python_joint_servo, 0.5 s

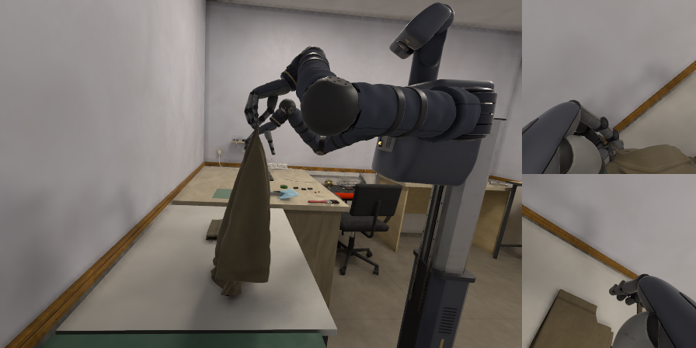R joints 50 48 -32 115 48 -96 40, 546 -262 416, 0 0 -100, 100 0 0, 96, tips 15 -12 123, 21 106 124, 4 106 125, -13 107 122, -28 104 102. L joints 86 30 -60 119 50 -111 74, 519 91 532, 17 1 -99, -98 -8 -17, 0, tips 14 -50 120, 26 -53 125, 2 -55 126, -13 -48 122, -28 -50 109. Torso joints 878. Base. Camera 430 800 532, 10 -98 -20, -99 -11 6
right.servo_j([0.876, 0.836, -0.550, 2.012, 0.833, -1.684, 0.691])
right.gripper.move(0.096)
right.move_thumb(0.015, -0.012, 0.123)
right.move_index(0.021, 0.106, 0.124)
right.move_middle(0.004, 0.106, 0.125)
right.move_ring(-0.013, 0.107, 0.122)
right.move_little(-0.028, 0.104, 0.102)
left.servo_j([1.502, 0.516, -1.053, 2.073, 0.870, -1.938, 1.294])
left.gripper.move(0.000)
left.move_thumb(0.014, -0.050, 0.120)
left.move_index(0.026, -0.053, 0.125)
left.move_middle(0.002, -0.055, 0.126)
left.move_ring(-0.013, -0.048, 0.122)
left.move_little(-0.028, -0.050, 0.109)
torso.move(0.878)
base.move(0.000, 0.000, 0.000)

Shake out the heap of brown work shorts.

right.servo_j([0.875, 0.837, -0.550, 2.013, 0.834, -1.684, 0.691])
left.servo_j([1.504, 0.515, -1.052, 2.073, 0.871, -1.940, 1.294])
left.move_thumb(0.019, -0.072, 0.107)
left.move_index(0.019, -0.036, 0.117)
left.move_middle(0.005, -0.044, 0.120)
left.move_ring(-0.013, -0.049, 0.122)
